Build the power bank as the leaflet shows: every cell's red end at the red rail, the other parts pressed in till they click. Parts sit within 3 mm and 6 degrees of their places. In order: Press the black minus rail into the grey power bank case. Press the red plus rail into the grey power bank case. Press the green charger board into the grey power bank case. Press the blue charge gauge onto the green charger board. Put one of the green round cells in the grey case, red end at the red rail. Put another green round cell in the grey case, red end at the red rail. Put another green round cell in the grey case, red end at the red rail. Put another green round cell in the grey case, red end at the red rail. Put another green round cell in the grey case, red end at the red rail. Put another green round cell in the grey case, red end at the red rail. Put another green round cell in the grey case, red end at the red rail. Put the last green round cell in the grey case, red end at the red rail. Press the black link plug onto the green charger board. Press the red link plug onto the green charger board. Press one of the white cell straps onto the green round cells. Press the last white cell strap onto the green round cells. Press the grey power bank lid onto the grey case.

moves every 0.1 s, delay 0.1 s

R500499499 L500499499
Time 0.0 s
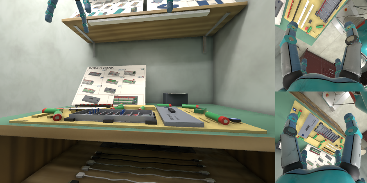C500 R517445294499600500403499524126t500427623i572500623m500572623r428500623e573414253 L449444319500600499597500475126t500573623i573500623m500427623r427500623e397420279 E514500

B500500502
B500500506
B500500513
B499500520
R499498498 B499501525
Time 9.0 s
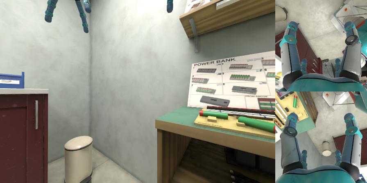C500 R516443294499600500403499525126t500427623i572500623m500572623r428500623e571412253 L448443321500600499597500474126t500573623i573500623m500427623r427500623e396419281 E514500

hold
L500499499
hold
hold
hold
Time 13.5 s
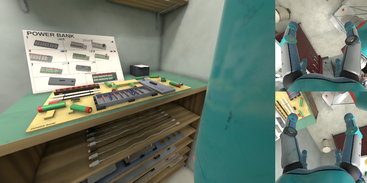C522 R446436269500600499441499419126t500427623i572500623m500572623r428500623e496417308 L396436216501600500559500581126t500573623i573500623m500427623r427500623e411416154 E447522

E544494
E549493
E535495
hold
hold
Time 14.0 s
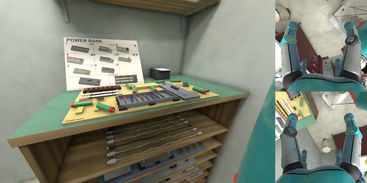C521 R455436282500600499427499431126t500427623i572500623m500572623r428500623e511418311 L397436238501600500573500569126t500573623i573500623m500427623r427500623e401416175 E458521

hold
hold
hold
hold
hold
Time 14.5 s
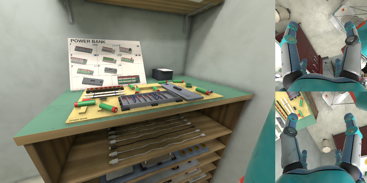C521 R456436283500600499426499433126t500427623i572500623m500572623r428500623e513418311 L397436240501600500574500567126t500573623i573500623m500427623r427500623e399416177 E459521

Ri505500498r495500498
Ri512500494r488500494
Ri517500491r483500491
Ri512500493r488500493
Ri511500492r489500492
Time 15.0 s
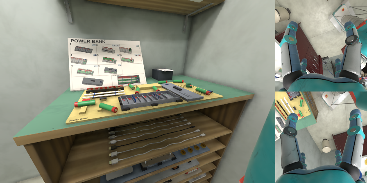C521 R456436283500600499426499433126t500427623i585500617m500572623r415500617e513418311 L397436240501600500574500567126t500573623i573500623m500427623r427500623e399416177 E459521

Ri507500494r493500494
Ri508500494r492500494
hold
R501499502500499500500t500505500m500495500
R502501509500496500500t500512500m500488500e506499505
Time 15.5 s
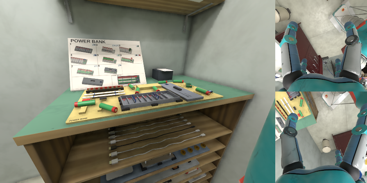C521 R456436283500600499426499433126t500428623i596500609m500572623r404500609e513418311 L397436240501600500574500567126t500573623i573500623m500427623r427500623e399416177 E459521

R503504517500493500500t500512500e512498509
R505509525500490500500t500510499m500490499e516498513
R505515530500488500500t500507500m500490500e518500516
R505521535500486500500t500505500m500489500e518506521
R506527539500484500500t500505500m500488500e516514527
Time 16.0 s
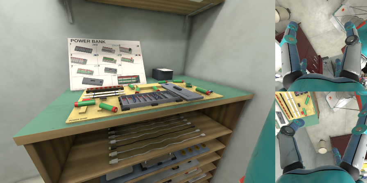C521 R458442295500600499439499421099t500443623i596500608m500556623r404500608e519417316 L397436240501600500574500567126t500573623i573500623m500427623r427500623e399416177 E459521

R506534543501483500500t500506500m500489500
R506541546501482500500t500507500m500489500
R507547547500481500500t500508500m500488500
R507552547500480500500t500508500m500488500e518533530
R507557548500480501500t500508500m500488500e518533527
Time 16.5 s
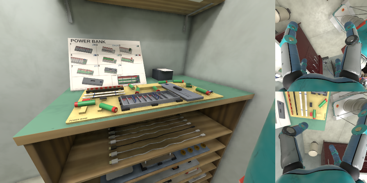C521 R460465320500600500469500405073t500453623i596500608m500539623r404500608e527430333 L397436240501600500574500567126t500573623i573500623m500427623r427500623e399416177 E459521

R507560548500480501500t500509500m500488500e517535524
R507562547501481500500t500512500m500487500e514536520
R507563545501481500500t500512500m500487500e512537517
R506562543500482500500t500513500m500487500e509539514
R506560540500484500500t500513500m500494500
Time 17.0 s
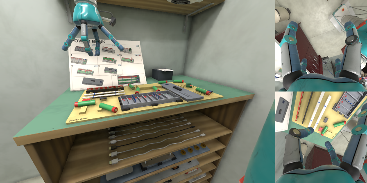C521 R463499347499600500505500400039t500469623i596500608m500522624r404500608e535449346 L397436240501600500574500567126t500573623i573500623m500427623r427500623e399416177 E459521

R505555535501485501500t500513500m500494500
R504549531501487501500t500506500m500496499
R504541525501490500500t500507496i498500502m500485493r502500502
R503532519501492500500t500504500i499500500m500499500r501500500
R501516510t500507497i499500501m500492496r501500501
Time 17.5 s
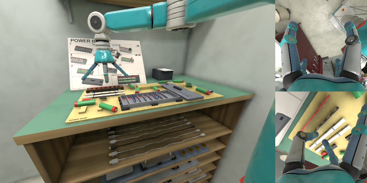C521 R465526364500600500529500404012t500484622i596500609m500509621r404500609e536467349 L397435240501600500574500567126t500573623i573500623m500427623r427500623e399416177 E459521

R501503502500499501500t500511495i497500503m500488492r503500503
Rt500500501i503500497m500505502r497500497
R501498499500500500500i502500498r498500498
hold
R500499500i501500499r499500499
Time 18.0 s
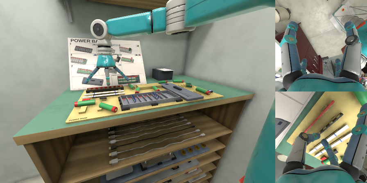C521 R465529366499600500531501405011t500487622i595500609m500511622r405500609e536469349 L397435240501600500574500567126t500573623i573500623m500427623r427500623e399416177 E459521

R500503501
R500507502
R500510501
R500510499
R500507499
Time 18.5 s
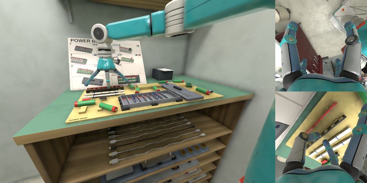C521 R465533367499600500531500405015t500486623i596500609m500514623r404500609e536471349 L397435240501600500574500567126t500573623i573500623m500427623r427500623e399416177 E459521

R500503499
R500502500
hold
hold
R501498499t500501500m500499500
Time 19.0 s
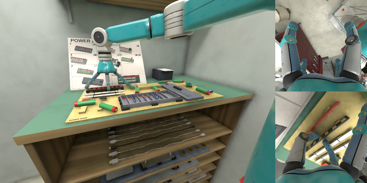C521 R465535367499600500531501405015t500486623i596500609m500514623r404500609e535473349 L397435240501600500574500567126t500573623i573500623m500427623r427500623e399416177 E459521

Rt500505500m500495500
hold
Rt500505500m500494500
Rt500505500m500494500
Rt500505500m500494500
Rt500505500m500494499
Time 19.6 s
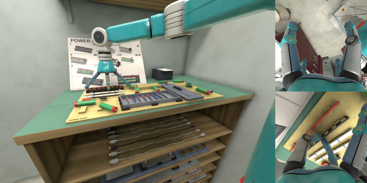C521 R465535367499600500531501405003t500492623i596500609m500509624r404500609e535473349 L397435240501600500574500567126t500573623i573500623m500427623r427500623e399416177 E459521

Rt500503498m500494497
Rt500504496i495500504m500491494r505500504
hold
Rt500507497i495500504m500491496r505500504
Ri495500504r505500504
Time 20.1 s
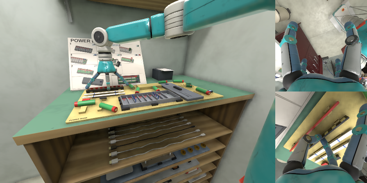C521 R465535367499600500531501405000t500493623i593500611m500506623r407500611e535473349 L397435240501600500574500567126t500573623i573500623m500427623r427500623e399416177 E459521

Ri495500504r505500504
Ri494500504m500491495r506500504
R501497499
hold
Ri497500502m500490495r503500502
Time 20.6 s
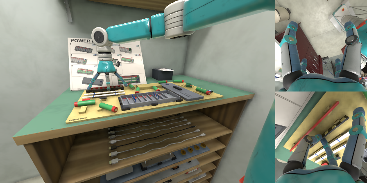C521 R465535367499600500531501405000t500494624i586500616m500507624r414500616e535473349 L397435240501600500574500567126t500573623i573500623m500427623r427500623e399416177 E459521

hold
hold
R501491499
R502483498e502488500
R508478494 L501498499
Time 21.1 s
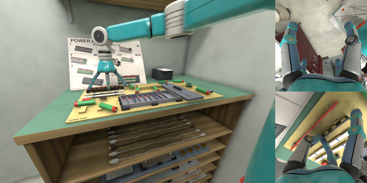C521 R465534366499600500531501405000t500494624i583500618m500507624r416500618e536472349 L397435240501600500574500567126t500573623i573500623m500427623r427500623e399416177 E459521

R516477488
R524482483
R529487479
R535493475
R539496473499500499500
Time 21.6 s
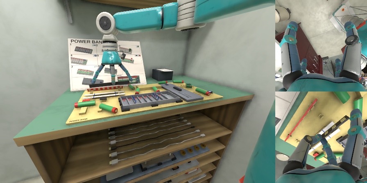C521 R475528356499600501529501404000t500494624i583500618m500507624r417500618e547468346 L395438238501600500575500566126t500573623i573500623m500427623r427500623e396418174 E459521

R541498471e539491499
R541499470
R541499470
R540501472
R537505474
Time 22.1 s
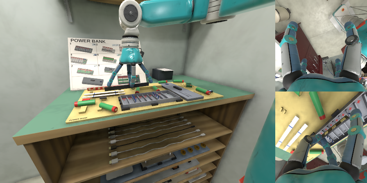C521 R497524344499600500531501405000t500494624i583500618m500507624r417500618e569461351 L397435240501600500574500567126t500573623i573500623m500427623r427500623e399416177 E459521

R533508476
R526508481
R520507485
R512503491
hold
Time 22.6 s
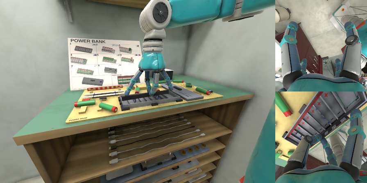C521 R513528333500600500531501405000t500494624i583500618m500507624r417500618e583460347 L397435240501600500574500567126t500573623i573500623m500427623r427500623e399416177 E459521

hold
hold
hold
R500502501500500502500
R500506502501500503500
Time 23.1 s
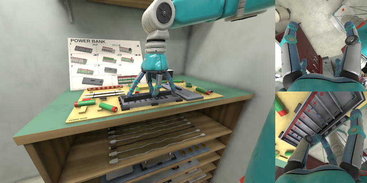C521 R514529333500600500531500405000t500494624i583500618m500507624r417500618e583460347 L397435240501600500574500567126t500573623i573500623m500427623r427500623e399416177 E459521

R501507502501500502500
R501506500
R501504499
R501503499
R500501499
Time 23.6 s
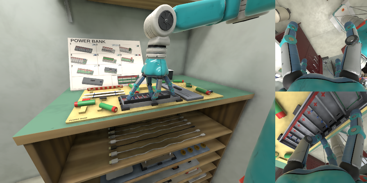C521 R514532333497600501531502405000t500494624i583500618m500507624r417500618e584461347 L397435240501600500574500567126t500573623i573500623m500427623r427500623e399416177 E459521

R500500499t500505497m500493496
Rt500502499m500498499
Rt500499500m500501500
Rt500498500m500502500
Rt500497500m500503500
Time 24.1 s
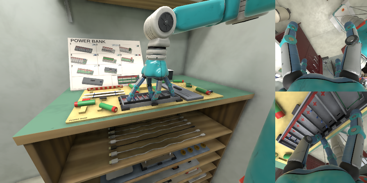C521 R514533333497600501531502405001t500493624i583500618m500508625r417500618e584462347 L397435240501600500574500567126t500573623i573500623m500427623r427500623e399416177 E459521

Rt500496500m500504500
Rt500494499i506500496m500507499r494500496
Ri510500493m500505499r491500493
Ri511500492r490500492
Rt500499500i508500494r492500494
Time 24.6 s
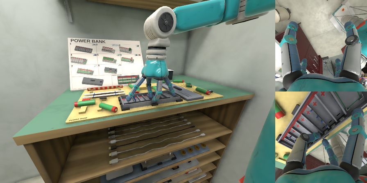C521 R514533333497600501531502405013t500487623i587500616m500513624r413500615e584462347 L397435240501600500574500567126t500573623i573500623m500427623r427500623e399416177 E459521

R500498500500501500500i505500496
R500497500500508500500
R499496499500519500500r499500499e497495500
R498496498500534500500i501500499
R497496499500547500500r499500499
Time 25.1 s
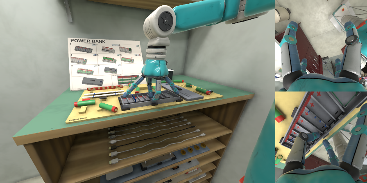C521 R514533333497600501517502402016t500486623i595500609m500515624r405500609e584461347 L397435240501600500574500567126t500573623i573500623m500427623r427500623e399416177 E459521

R496497499499554500500
R496498499499556499500
R496499498499555499500
R496499498499552500500
R498499499499541500500e496498501
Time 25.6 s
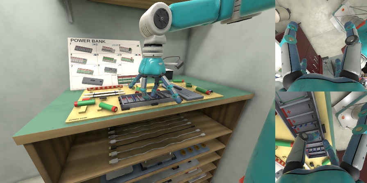C521 R512532333499600501428500431016t500486623i596500609m500515624r404500608e581462348 L397435240501600500574500567126t500573623i573500623m500427623r427500623e399416177 E459521

R499499499499528500500
R499498499500515500500
hold
hold
hold
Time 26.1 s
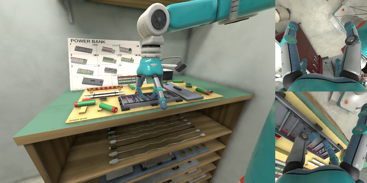C521 R511532332499600501405500470016t500486623i596500609m500515624r404500608e579462349 L397436240501600500574500567126t500573623i573500623m500427623r427500623e399416177 E459521

R501502499
R501505499
R501506499
R501507499
R501508499
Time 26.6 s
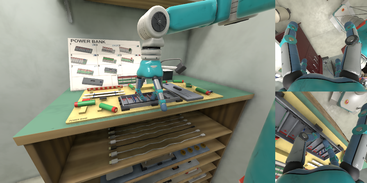C520 R511533332499600501405499469015t500486623i596500609m500514623r404500608e579462349 L397436240501600500574500567126t500573623i573500623m500427623r427500623e399416177 E459521

R501509500
R500509500
R500508500
R501501500t500501500m500497499r501500501
R501495500t500503499i495500504m500494498r505500504
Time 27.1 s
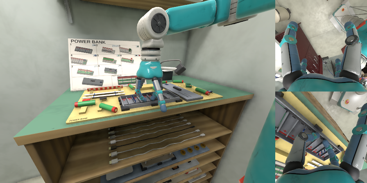C520 R510534332499600501405500469015t500486622i596500609m500514623r404500608e579463349 L397436240501600500574500567126t500573623i573500623m500427623r427500623e399416177 E459521

R500493500
Rt500503499i495500504r505500504
Rt500498502i503500497m500504502r497500497
R501499500t500497502
Rm500505502
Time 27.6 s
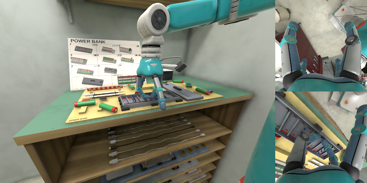C520 R511532332499600501405500469007t500489622i592500612m500509621r408500612e579462349 L397435240501600500574500567126t500573623i573500623m500427623r427500623e399416177 E459521

hold
Ri501500500r499500500
hold
R499495501500499500500
R497488502500497500500
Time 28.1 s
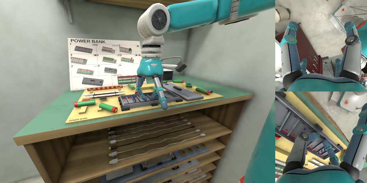C521 R511532332499600501405500469015t500486624i597500608m500514623r403500608e580462349 L397436240501600500574500567126t500573623i573500623m500427623r427500623e399416177 E459521

R492486507501492500500
R485489514500485500500
R477493521500478500500
R471496526500473500500
R467498529500469500500
